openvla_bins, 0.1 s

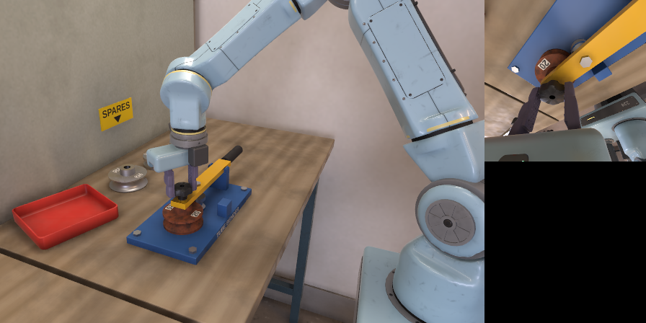R -102 45 717, -4 90 42, 79 -23 57, 37. Base. Camera 446, 4 -91 -42

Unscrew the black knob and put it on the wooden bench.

128 128 129 128 125 126 0 128 128 128
